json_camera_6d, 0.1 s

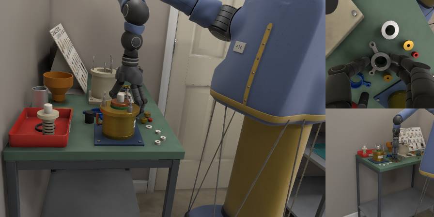R -140 7 1074, -12 94 33, 85 27 -46, 54, tips 0 -39 177, 15 38 178, -15 38 178. Camera 400, 13 -94 -33
{"arm": {"position": [-0.140, 0.007, 1.074], "rotation": [0.516, -0.228, 0.826, 0.849, 0.269, -0.455], "gripper": 0.054, "thumb": [0.000, -0.039, 0.177], "index": [0.015, 0.038, 0.178], "middle": [-0.015, 0.038, 0.178]}}

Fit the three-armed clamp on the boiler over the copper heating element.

{"arm": {"position": [-0.140, 0.007, 1.074], "rotation": [0.516, -0.227, 0.826, 0.848, 0.270, -0.456], "gripper": 0.052, "thumb": [0.000, -0.036, 0.177], "index": [0.015, 0.036, 0.178], "middle": [-0.015, 0.035, 0.178]}}
